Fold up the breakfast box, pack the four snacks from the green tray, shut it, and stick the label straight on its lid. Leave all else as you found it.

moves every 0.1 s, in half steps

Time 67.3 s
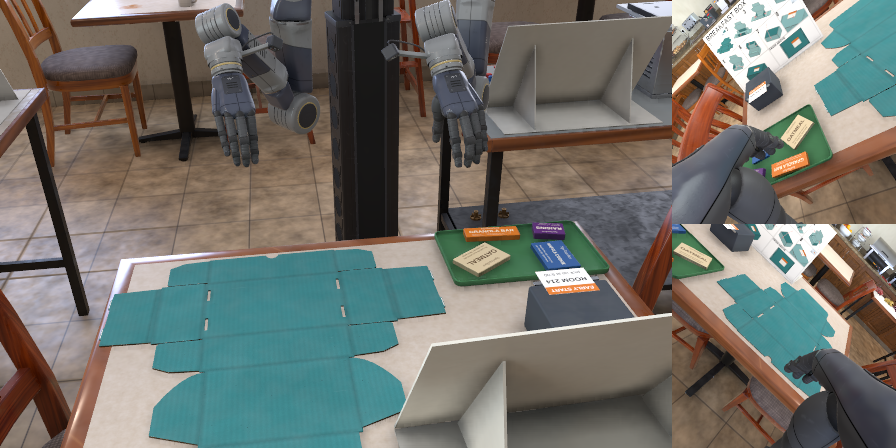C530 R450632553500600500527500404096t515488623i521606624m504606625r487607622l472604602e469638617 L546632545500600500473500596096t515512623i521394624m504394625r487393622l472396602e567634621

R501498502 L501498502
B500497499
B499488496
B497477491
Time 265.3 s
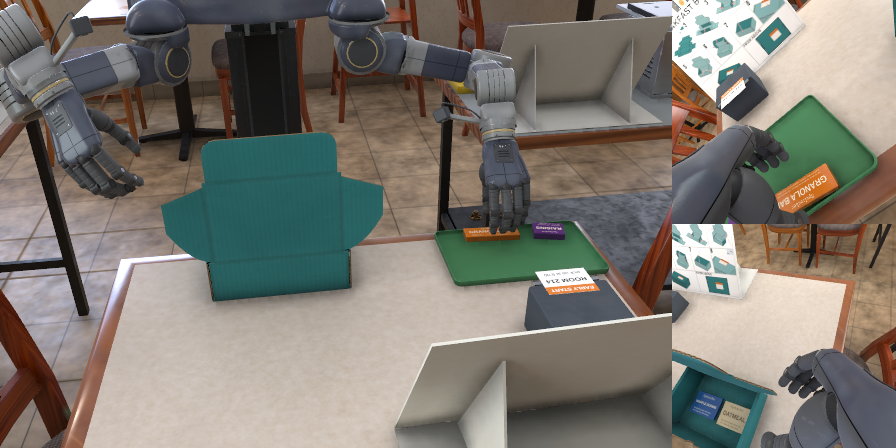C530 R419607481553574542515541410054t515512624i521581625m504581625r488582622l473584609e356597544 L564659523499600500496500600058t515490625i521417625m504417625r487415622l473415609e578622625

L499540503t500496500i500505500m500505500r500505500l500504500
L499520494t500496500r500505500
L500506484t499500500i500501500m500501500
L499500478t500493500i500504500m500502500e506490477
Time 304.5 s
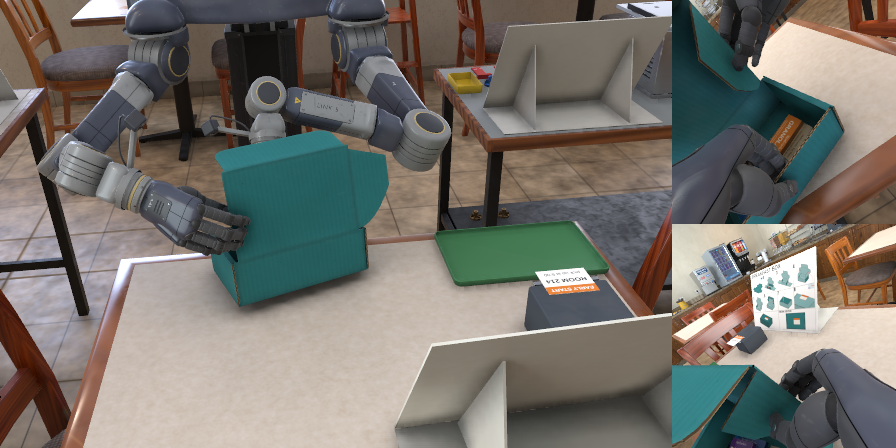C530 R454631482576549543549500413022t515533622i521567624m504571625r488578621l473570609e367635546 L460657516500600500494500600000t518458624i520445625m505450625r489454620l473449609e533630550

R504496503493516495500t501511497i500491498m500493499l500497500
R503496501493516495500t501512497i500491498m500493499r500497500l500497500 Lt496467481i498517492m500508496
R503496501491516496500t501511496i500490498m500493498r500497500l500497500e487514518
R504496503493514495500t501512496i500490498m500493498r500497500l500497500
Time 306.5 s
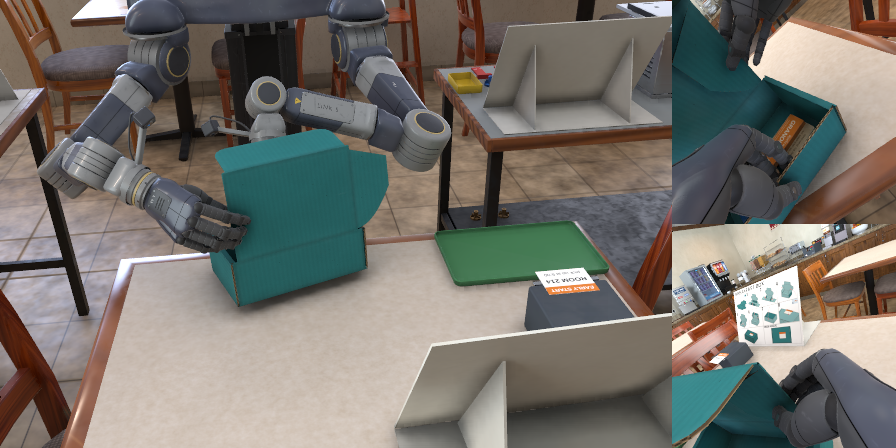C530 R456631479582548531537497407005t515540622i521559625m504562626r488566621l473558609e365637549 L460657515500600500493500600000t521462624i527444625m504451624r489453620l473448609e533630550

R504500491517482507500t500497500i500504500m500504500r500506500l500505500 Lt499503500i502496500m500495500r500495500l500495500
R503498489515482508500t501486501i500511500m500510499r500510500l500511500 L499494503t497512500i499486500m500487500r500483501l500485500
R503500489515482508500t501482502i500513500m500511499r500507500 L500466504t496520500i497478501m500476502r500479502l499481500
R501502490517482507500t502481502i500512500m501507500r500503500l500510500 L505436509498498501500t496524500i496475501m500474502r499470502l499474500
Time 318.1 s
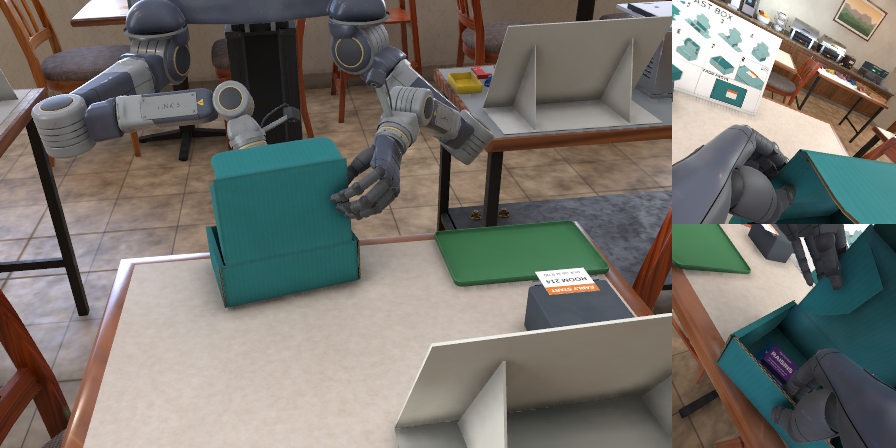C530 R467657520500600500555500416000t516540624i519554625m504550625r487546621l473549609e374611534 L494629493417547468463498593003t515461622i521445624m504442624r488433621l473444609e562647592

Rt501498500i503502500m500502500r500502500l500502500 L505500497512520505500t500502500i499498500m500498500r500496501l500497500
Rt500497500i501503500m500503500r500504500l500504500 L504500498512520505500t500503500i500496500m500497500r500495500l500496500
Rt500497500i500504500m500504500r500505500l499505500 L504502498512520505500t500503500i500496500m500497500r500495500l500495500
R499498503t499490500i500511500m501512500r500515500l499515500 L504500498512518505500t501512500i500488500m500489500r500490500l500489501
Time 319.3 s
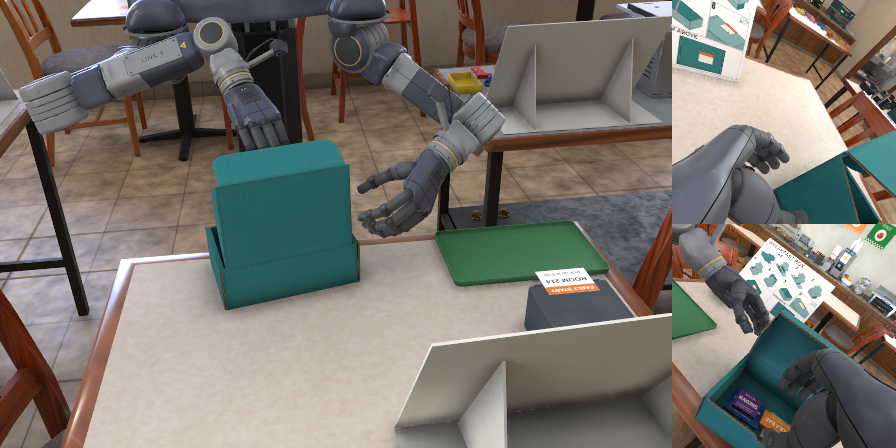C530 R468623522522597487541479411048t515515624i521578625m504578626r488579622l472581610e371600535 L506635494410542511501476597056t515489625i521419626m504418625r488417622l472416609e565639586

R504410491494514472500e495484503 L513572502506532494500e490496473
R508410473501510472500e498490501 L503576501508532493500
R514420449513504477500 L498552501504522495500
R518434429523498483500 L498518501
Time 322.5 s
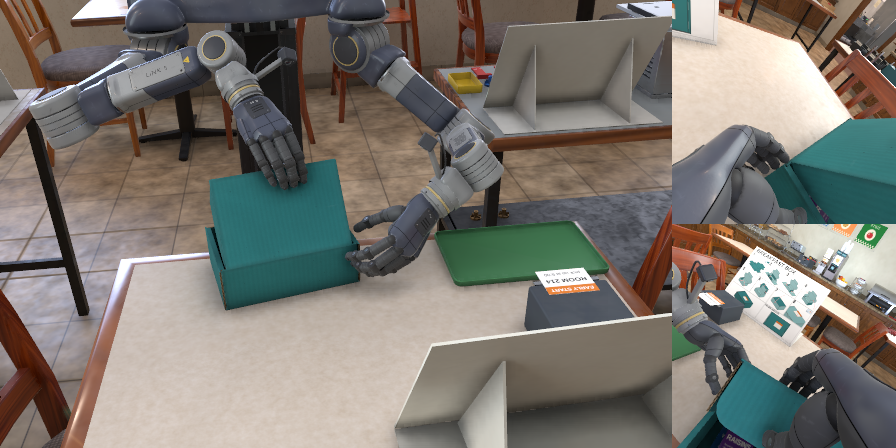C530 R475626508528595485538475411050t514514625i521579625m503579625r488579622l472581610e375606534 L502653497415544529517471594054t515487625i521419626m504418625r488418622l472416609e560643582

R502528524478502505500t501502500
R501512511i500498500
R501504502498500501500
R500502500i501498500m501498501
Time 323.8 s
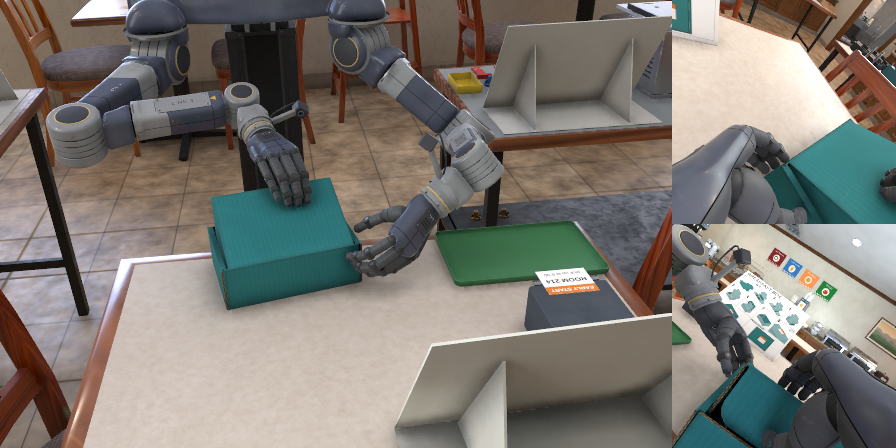C530 R476641515527584452534446423050t515514624i521578625m504578626r488579622l472581610e379616533 L502653497415544529517471594054t515487625i521419626m504418625r488418622l472416609e560643582

hold
R503504501
Rt501504500 Lm500501500
Rt501501500i501500500m500501500r500503500l500503500
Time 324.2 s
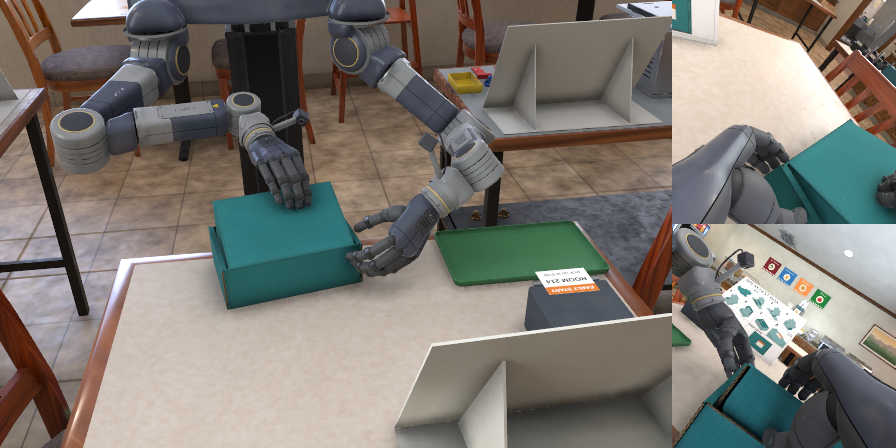C530 R477643516528580448533440427049t515515624i520579626m504579625r488579622l472581610e380618534 L502653497415544529517471594054t515487625i521419626m504418625r488418622l472416609e560643582

R507500501510506501500t501492501i501508500m499510500r500510500l500509499
R514498501522514504500t502490500i501510499m499511499 Lm501501500
R511498503530512509500t502489500i500510499m500510500
R503500505533504512500t502489499i500506499m500503500e517482493
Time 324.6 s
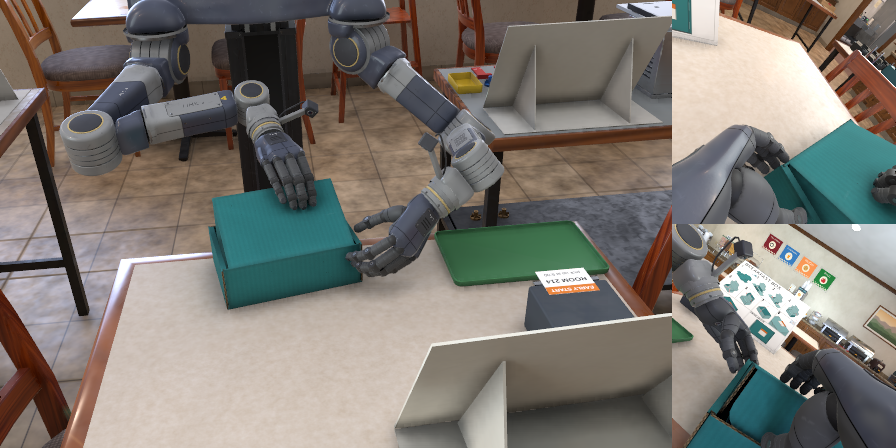C530 R478643517523588458530452417065t515509624i521589625m503590625r488588622l472590609e385618532 L502653497415544529517471594054t515487625i521419626m504418625r488418622l472416609e560643582

R497502506533498512500i500503500m501499501l500501500 Lm500501500
R495504507532498512500t499499500
R494510510524498510500t499502501i500498501m501496501
R495516512514498506500i500497500 L501498502
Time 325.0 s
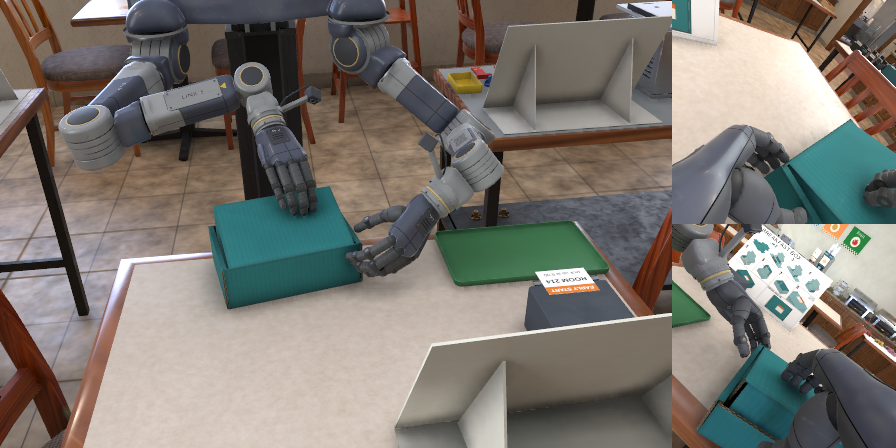C530 R477644519516596478534474410073t516503624i521592625m504592625r488589622l472591609e386615531 L502653497415544529517471594054t515487625i521419626m504419625r488418622l472416609e560643582

R495520512i500497500m500494500 L533484503
R496522509i500498500m500494500 L571468505
R497522506m500494499 L562472505m500499500
R497520504 L524488503
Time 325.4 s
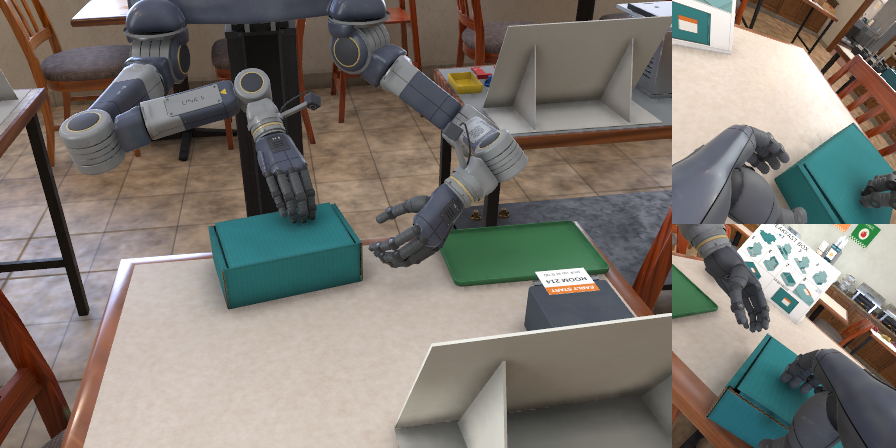C530 R477649521515597481535476409069t515505625i521588625m504589625r488589622l472591609e385618532 L512648497415544529517472594053t515487625i521419626m504419625r488418622l472416609e563640583

R498516501
R498510501
Rm499498501
R498508501
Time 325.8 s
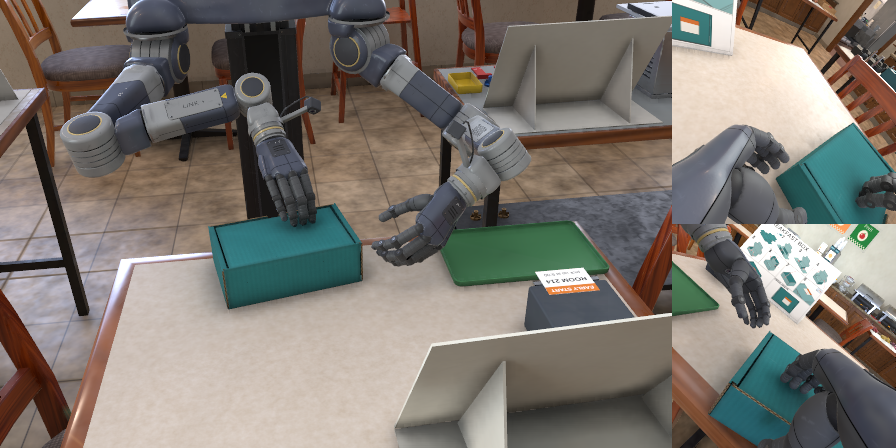C530 R477650521515597480535475409068t515505625i521588625m505588624r488589622l472591609e385619532 L513648497415544529517471594054t515487625i521419626m504418625r488418622l472416609e563640583

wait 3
Rm499498502
hold
L499500498
Rm500499502
hold
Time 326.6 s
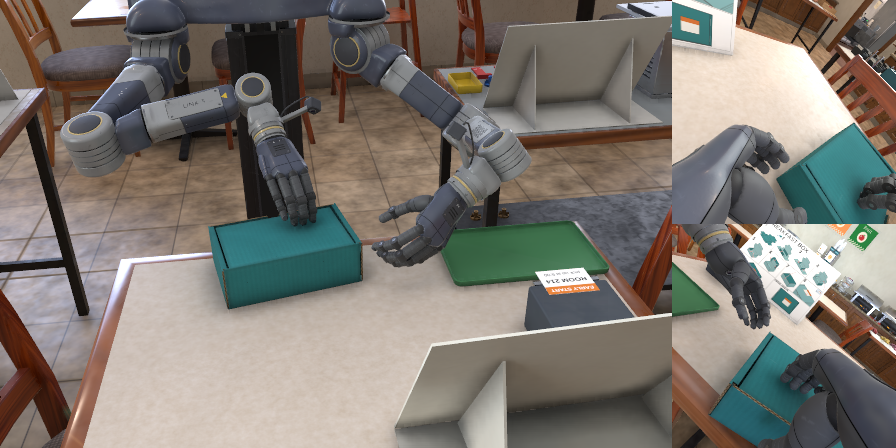C530 R477650521515597479535475410068t515505625i521588625m504587625r488589622l472591609e385619532 L513648497415544529517471594054t515487625i521419626m504418625r488418622l472416609e563640582

hold
Lt500501500i500499500
Lt500505500i499494501m500508497r500504499l500501500
Rm500500501 Lt500513501i497486501m500523485r500519491l502513499
Lt500520499i495480499m501536463r501539470l505534489
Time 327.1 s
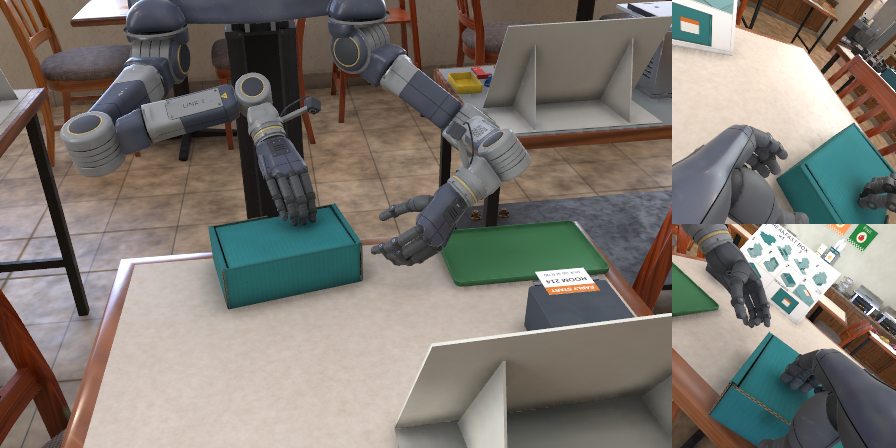C530 R477650521515597479535475410068t515505625i521588625m504587625r488589622l472591609e385619532 L513648497415544529517471594059t515496626i519409627m504434616r488430617l473424609e563640582

Lt500520498i495482497m502529456r502537454l506542468
Lm502515466r502522455l504530456
Lm501503484r501505473l502512465
Rm499501501 Lm500500494l500502483
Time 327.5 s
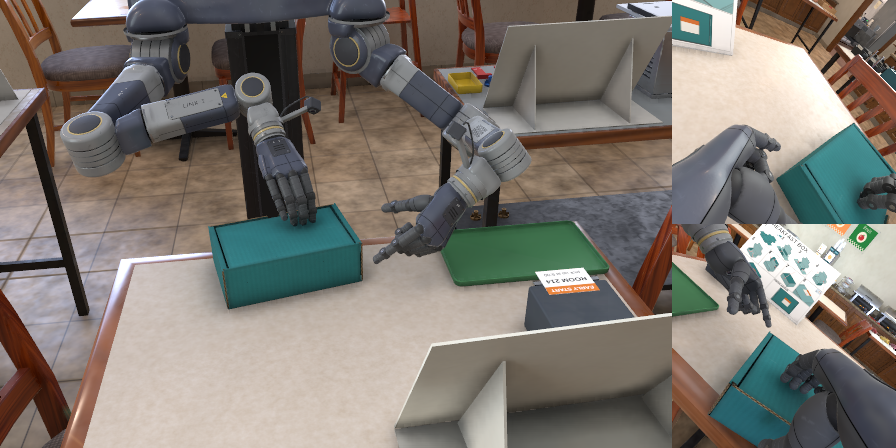C530 R477650521515597479535475410068t515505625i521588625m504588625r488589622l472591609e385619532 L513648497415544529517471594071t515512623i515395624m506457576r490460568l478461565e563640582

Lr500500497l501500496
R496504500 L500492509496498497500t500489501i500506501l500500495
R493494499e496488497 L506478528486494487500t500484501i500512501r500500499e520498537
R484476495504500503500 L513466545480490479500t500485501i500512501
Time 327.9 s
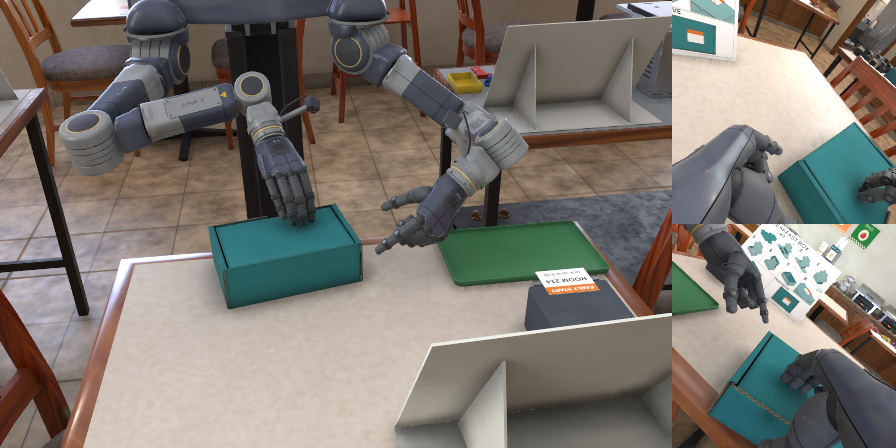C530 R476649521515597480535476409069t515505625i521588625m503589626r488589622l472591609e385618532 L514646500418551523513477596055t515500624i515404626m506456574r490460566l478461560e565640586

R466450487504494503500 L516460551476488477500t500488500i500509499
R452442483504486503500 L516462546476488477500t500487500i500510499
R449460477505476504500m501500499 L520466537476488477500t500486500i500512500
R452478474504468507500e422486533 L529472525476488477500t500488500i500513500
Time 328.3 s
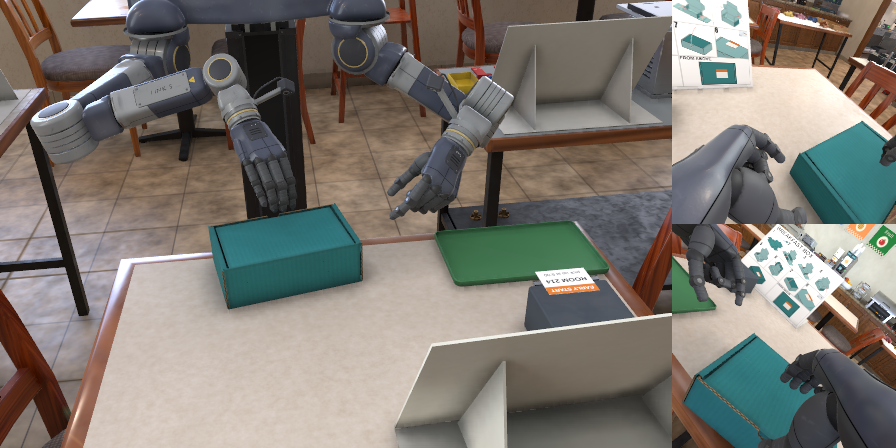C530 R467640516514598485548480414068t515505625i521588625m504588626r488589622l472591609e373614535 L519639508427568505500494600033t515485624i515418625m506456574r490460566l478461559e569641599

R456488474504466507500 L538478511476488477500t500490500i500513500
R459492474504466507500 L547484499478488476500t500492500i500512500
R460492476504464507500 L554490487476488477500t501496499i501506499e505496522
R462492475506464506500 L559494479476488477500t500502500i500501500
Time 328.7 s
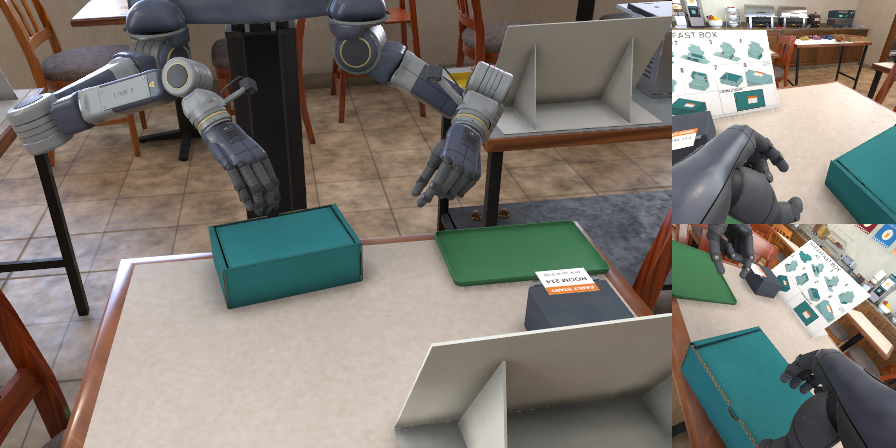C530 R458638511511599492570486429068t515505625i521588625m504589625r488589622l472591609e359612543 L531636506441579485492513599018t515476624i516430625m506456574r490460566l478461559e570640606

R462492475506466506500 L560496477476488477500t500500499i500502500
R460494476504466507500 L562498476476488477500t501485497i501516497m500500498r500500498l501499499
R460494476504464507500e488498511 L562496476476488477500t500496500i500503500m500501500r500499500l501500500
R460492476504464507500e494498506 L562496476476488477500t501488498i501511497m500500499r500500499l501500499
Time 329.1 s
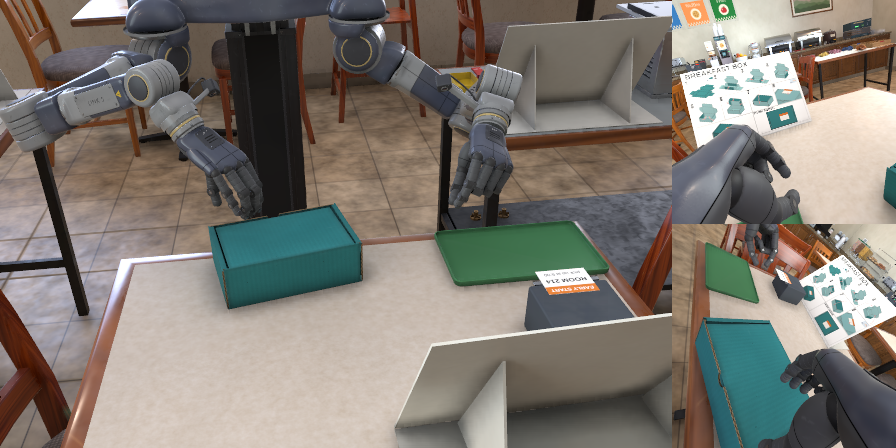C530 R449637505508600498586492450068t515505625i521588625m504589625r488589622l472591609e354613547 L545636500457584465487532594008t516470623i516437624m506457573r490460565l479461559e569642609

R461492478504464507500e503494496 L562498476476486477500t499506502i499493502m500500501r500500501l500500501
R463494477505464509500 L559498475476486477500e495514507
R463492477505464509500 L559498475476488477500m500500501e492512507
R463492477504464507500 L561498474476488477500
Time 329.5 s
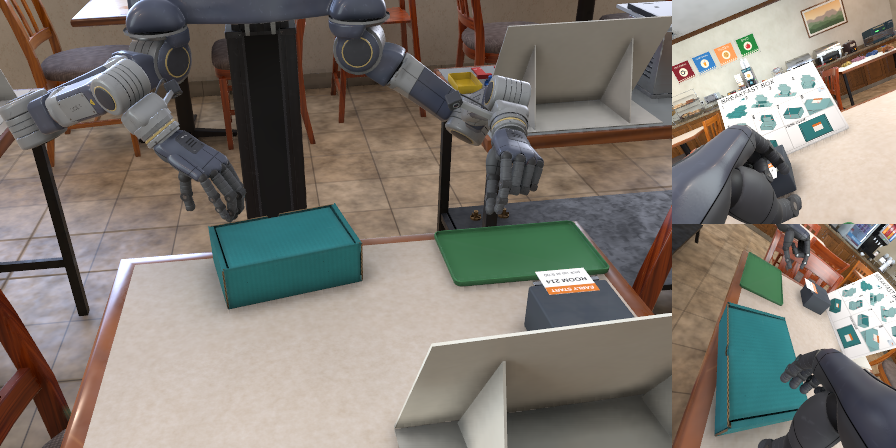C530 R441635500502600503597499475068t515505625i521588625m504589625r488589622l472591609e355611546 L559636493476582447486551585015t515474624i515432625m506456574r490460566l479461560e568644610

R461494478504464507500 L562498476476486477500
R460494476502466508500 L559498475476486477500
R463492477502466508500 L559498475476488477500
R463492477505464509500 L559500475476488477500
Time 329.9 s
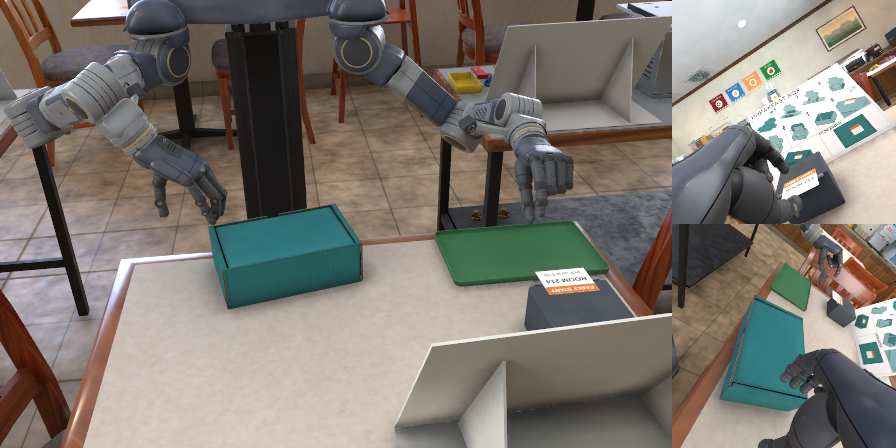C530 R432634495495600505600505501068t515505625i521588625m504589625r488589622l472591609e359609542 L574635486495573432489567573015t515475625i515432626m506457574r490460566l479461560e565648610

R463492477505464509500 L561500474474488478500e492508493
R463494477505466509500 L552500479478490480500e496504493
R462494480505466509500 L527498490489494488500e497502495
R468494483503470505500 Le498502496
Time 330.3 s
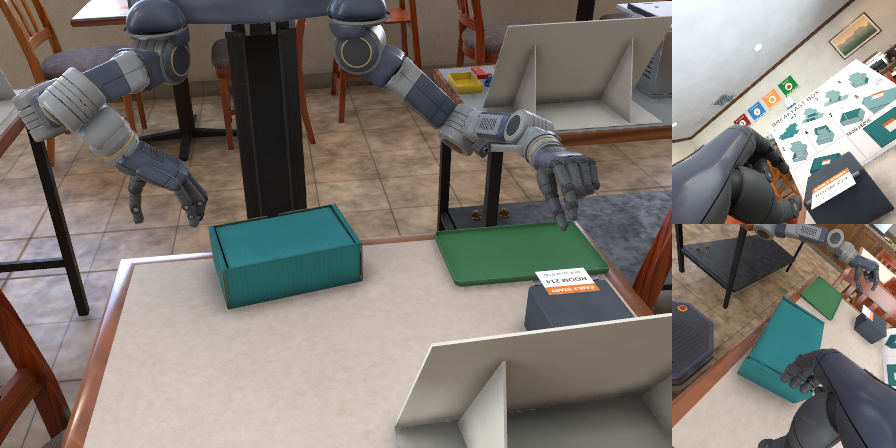C530 R425633490489599507597509524068t515505625i521588625m504589625r488589622l472591609e367604537 L583635482507565424493576564015t515475625i515432626m506457574r490460566l479461560e564650609

R482496492502484504500 L498498501
hold
R499498503498500501500
hold
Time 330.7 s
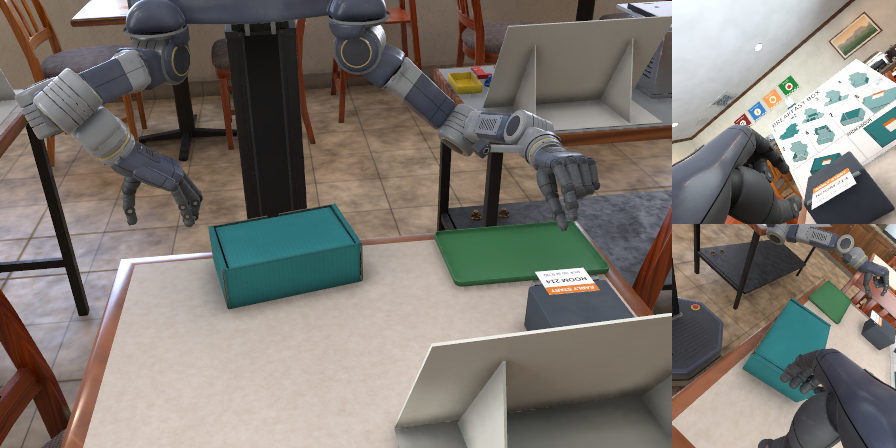C530 R423632489487599506594511532068t515505625i521588625m504589625r488589622l472591609e369602536 L583635482508564424493577564015t515475625i515432626m506457574r490460566l479461560e564650609

hold
hold
hold
L499496503
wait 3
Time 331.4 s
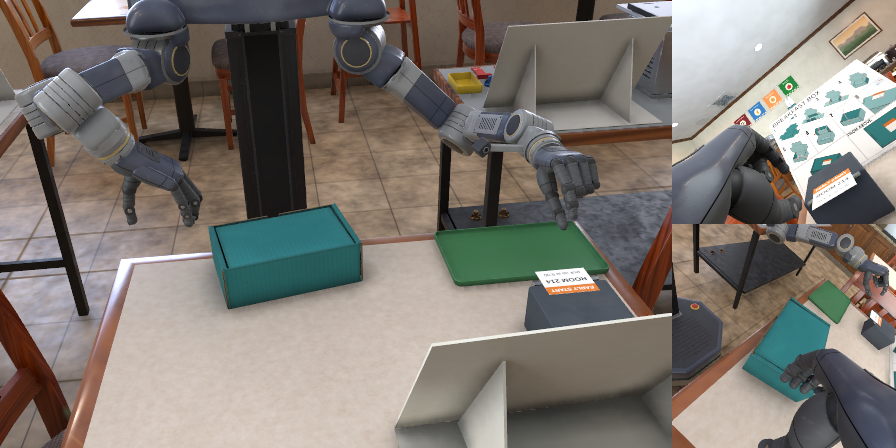C530 R423632489487599506594511531068t515505625i521588625m504589625r488589622l472591609e369602536 L583635482508564424493576564015t515475625i515432626m506457574r490460566l479461560e564650609

L502524495491500500500
L506550486483500498500
L507560480483498498500e440556469
L508560477486498499500
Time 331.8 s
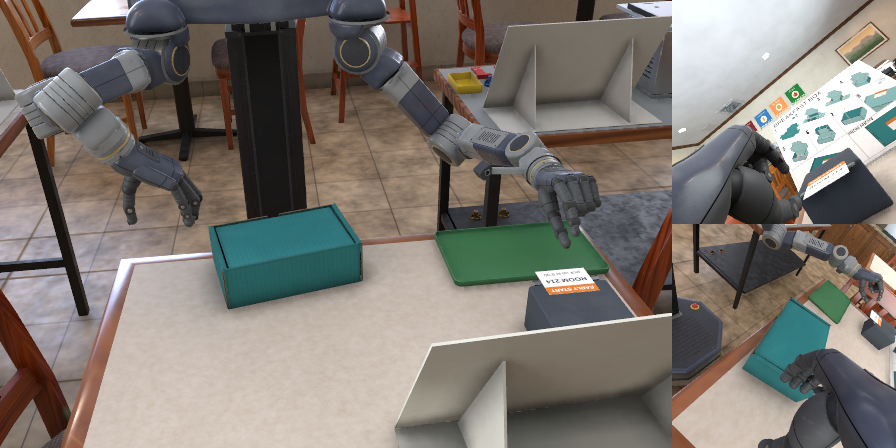C530 R423632489487599506594511531068t515505625i521588625m504589625r488589622l472591609e369602536 L584643479508557418493582557015t515475625i515432626m506457574r490460566l479461560e557657606

L505554475489500497500
L504536473
L503518471
L503506471
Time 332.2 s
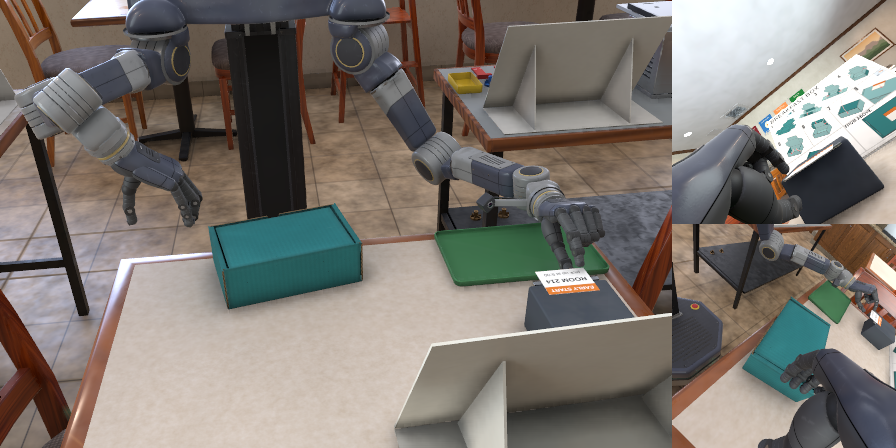C530 R423632489487599506594511531068t515505625i521588625m504589625r488589622l472591609e369602536 L585652472509553416494585553015t515475625i515432626m506457574r490460566l479461560e549661597

L502500478
L500498491
hold
hold
hold
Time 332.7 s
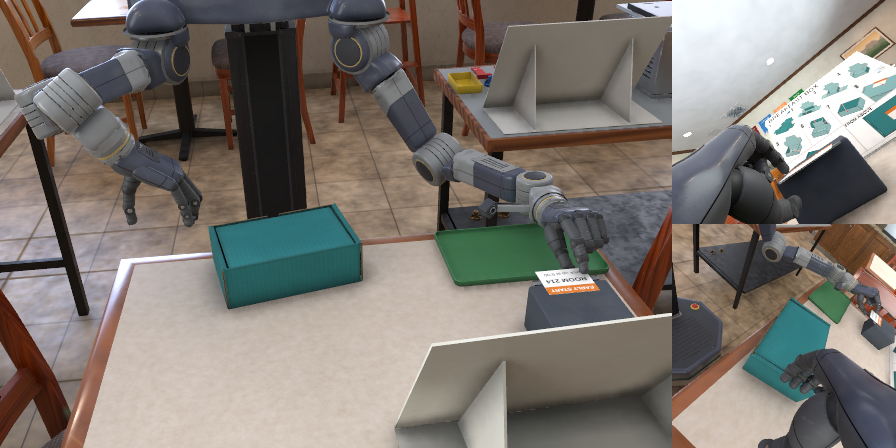C530 R423632489487599506594511531068t515505625i521588625m504589625r488589622l472591609e369602536 L586652469509553416494585553015t515475625i515432626m506457574r490460566l479461560e549660594

hold
Lt500493500i500505500
L499496503
Li500506500
Lt500495500i500506500
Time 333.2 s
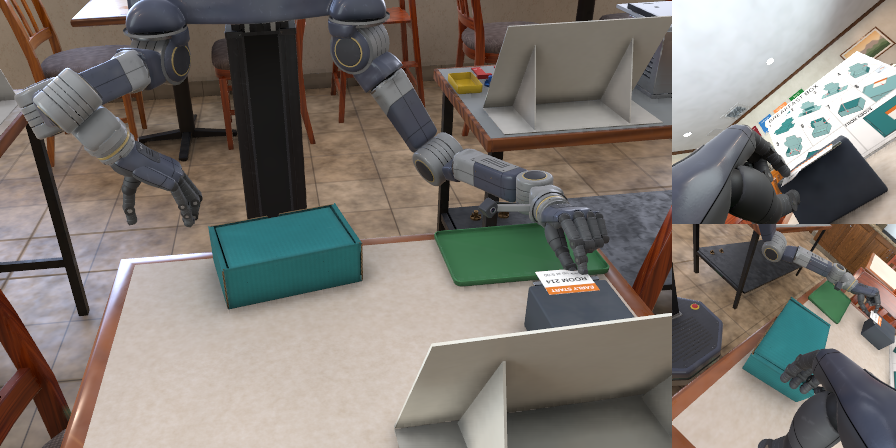C530 R423632489487599506594511531068t515505625i521588625m504589625r488589622l472591609e369602536 L586652469509553416494585553006t515468625i515437626m506457574r490460566l479461560e549660595

Lt500495500i500506500
Lt500495500i500506500
Lt500495500i501506500
Lt501493498i501508498
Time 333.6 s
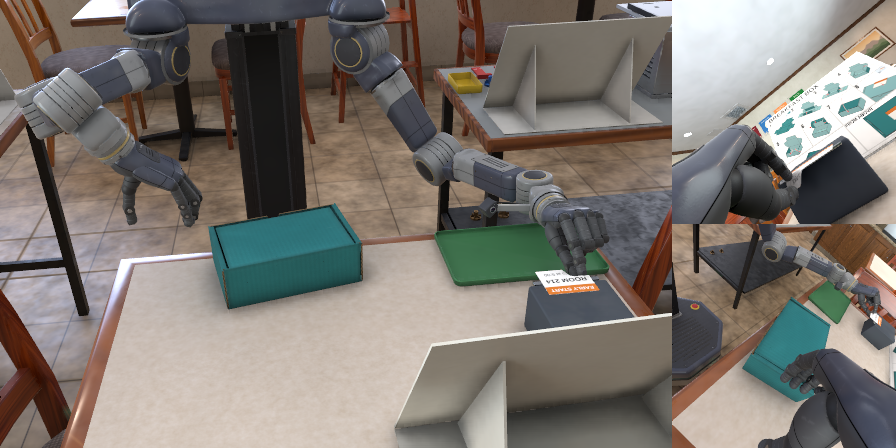C530 R423632489487599506594511531068t515505625i521588625m504589625r488589622l472591609e369602536 L586652469509553416495585553000t515463625i516442627m506457574r490460566l479461560e549660595

L500498500t501493498i502508497m500500499r500500499l500500499
Lm500500498r500500498l500500498
L498498501t500497498m500500497
L498496501r500500498
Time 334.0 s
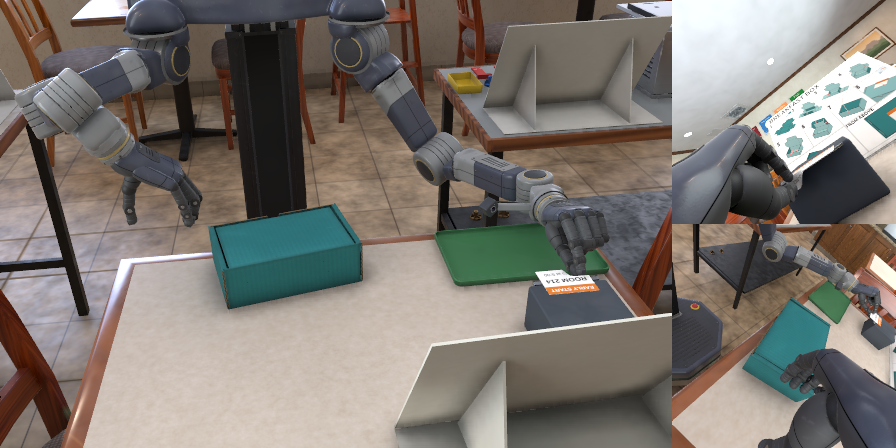C530 R423632489487599506594511531068t515505625i521588625m504589625r488589622l472591609e369602536 L586651469509553416494585553000t516461624i517444625m506456572r490460564l478461558e549660594

L498496501l501500499
L499492503t500496499i500505499m500500499
L499492503498500501500t500494499i500506498r500499499l501500499
Lt500500501i500501501m500500503r500500503l500500502
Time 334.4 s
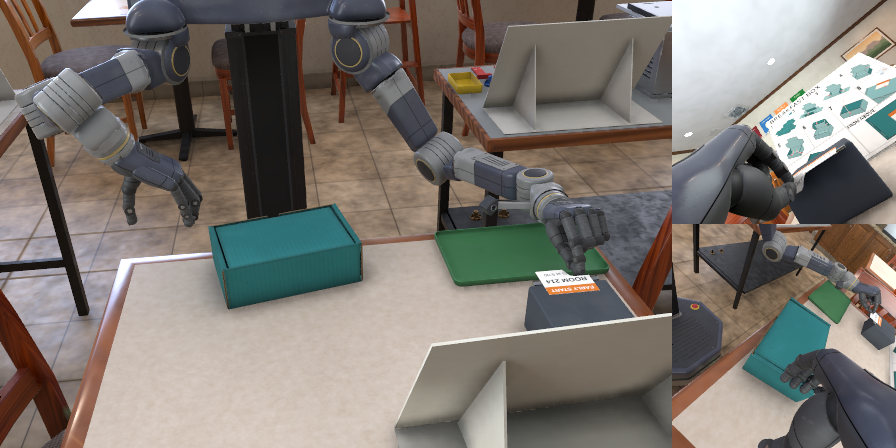C530 R423632489487599506594511531068t515505625i521588625m504589625r488589622l472591609e369602536 L586650469509553415494585552000t515459623i517448624m506457571r490459563l479461557e549660594

L496496502t500499501i500501501r500500503
L499494503t500498501
L500494500t500497501
L500494500t502487495i503515494m500500499r500500499l500500499
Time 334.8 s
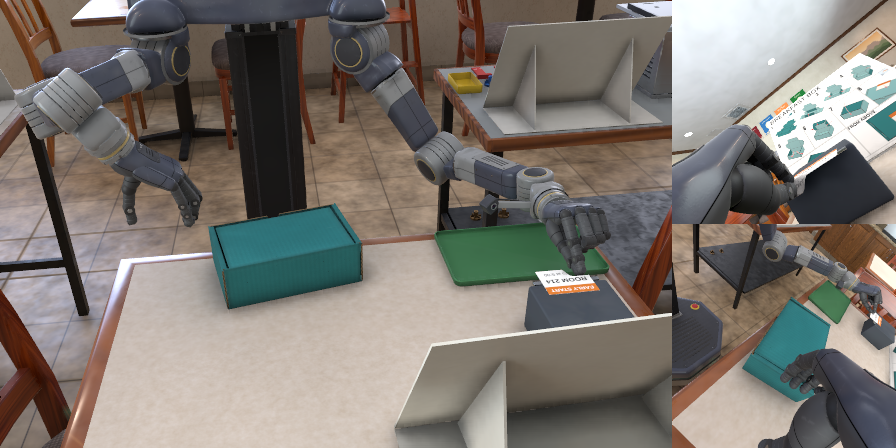C530 R423632489487599506594511531068t515505625i521588625m504589625r488589622l472591609e369602536 L586650469509553415494585552000t515460625i517447626m506457574r490460566l479461559e549660594

L498496501t503476490i505525489m500500497r500500497l501500497
Lt502486494i502515494
L498496501503500501500t500496498i499505498m500500497r500500497
L499494498512500501500t501499499i500501499m500500497r500500497l500500498
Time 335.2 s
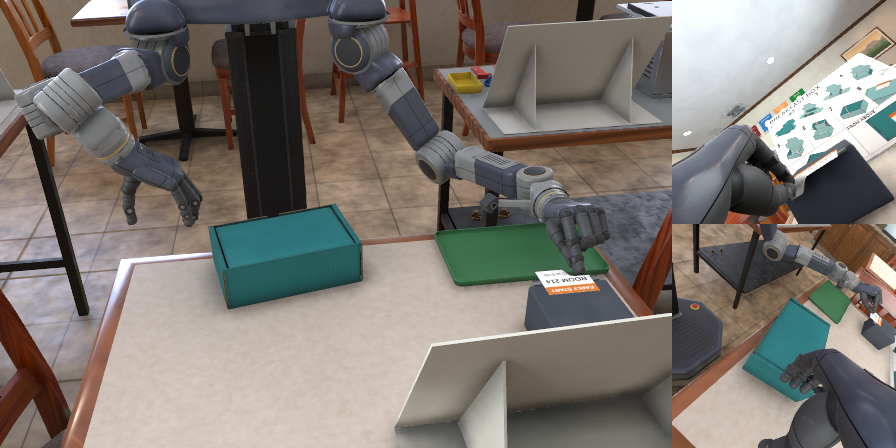C530 R423632489487599506594511531068t515505625i521588625m504589625r488589622l472591609e369602536 L586650469508554417494584554000t513460624i517449625m506456570r490460563l479461556e550659595

L498492496516500500500t502496498i501503499m500500497
L498492496519500501500i501503499r500499498l500499498
L498492496522500502500l500499499
L500490496529500503500t501496499
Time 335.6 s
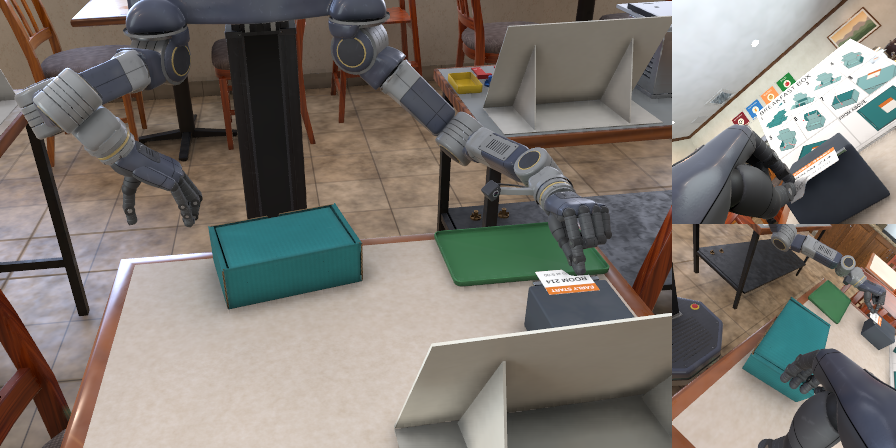C530 R423632489487599506594511531068t515505625i521588625m504589625r488589622l472591609e369602536 L586649468508567426493574567000t514459624i517449626m506457568r490459560l479460554e561650597

L500490496534500504500
L502490495535500506500e543420479
L501492493537500505500t501496499
L501492493539500504500
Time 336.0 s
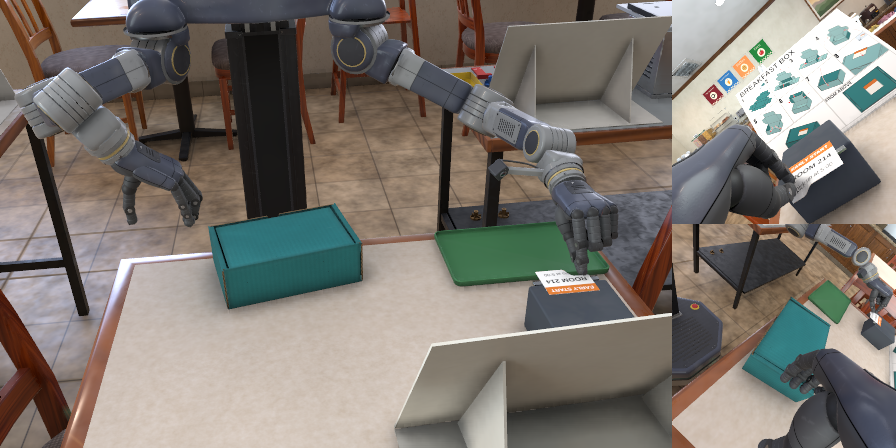C530 R423632489487599506594511531068t515505625i521588625m504589625r488589622l472591609e369602536 L586648467506585447492553584000t514460624i517449626m506457568r490459560l479460554e572633593

L498492492539500504500
L498490492539500504500
L498488492537500505500i501503499
L498488496526500502500
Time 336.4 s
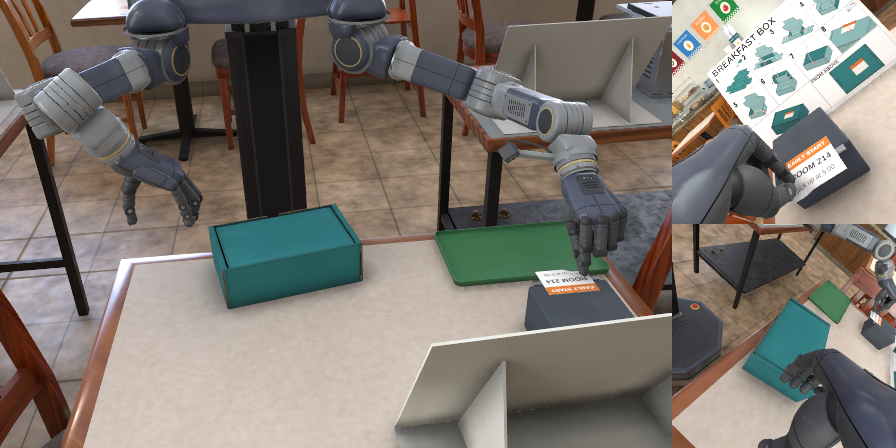C530 R423632489487599506594511531068t515505625i521588625m504589625r488589622l472591609e369602536 L586647466502596472490528596000t514460624i518449626m506457568r490459560l479460554e572619582

L498488501513500500500
L499490503t501497499
L497492504
L497490504
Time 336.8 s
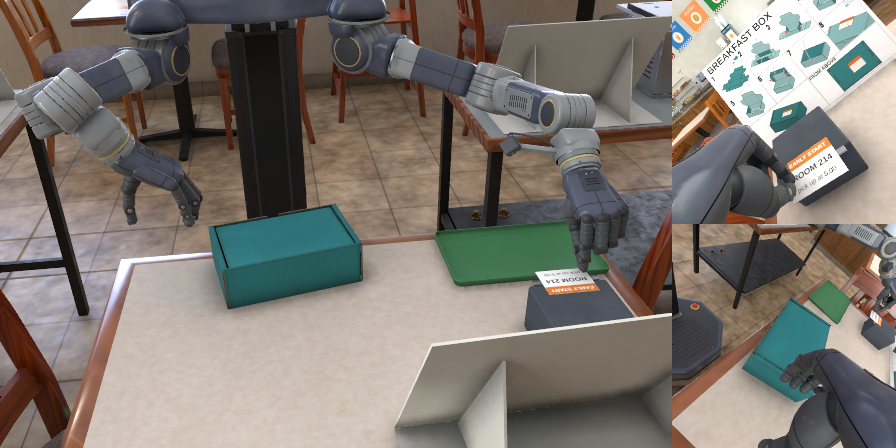C530 R423632489487599506594511531068t515505625i521588625m504589625r488589622l472591609e369602536 L586646466503597476490524597000t514460624i518448626m506457568r490459560l479460554e572616580

L499486503
L499470498498500501500
L498450496497500499500e501472493
L492434507493500499500e509470509
